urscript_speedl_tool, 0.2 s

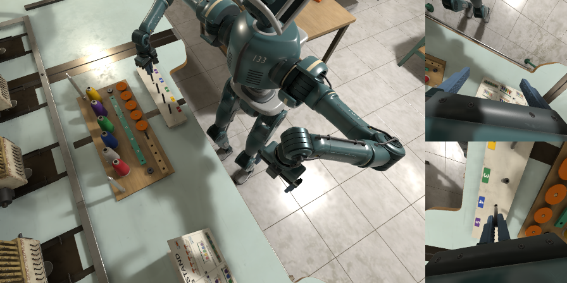R -302 954 896, 0 100 0, -54 0 -84, 8. L 201 683 240, 0 100 0, 68 0 -74, 110. Base. Camera 1068, 2 89 46, 100 -3 0

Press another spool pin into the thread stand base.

speedl(in_tool([0.000, 0.000, 0.058, 0.01, -0.06, 0.00]), a=5) # right
rq_move(254) # right
speedl(in_tool([0.000, 0.000, 0.000, 0.00, 0.00, 0.00]), a=5) # left
rq_move(0) # left
set_base([0.000, 0.000, 0.00])
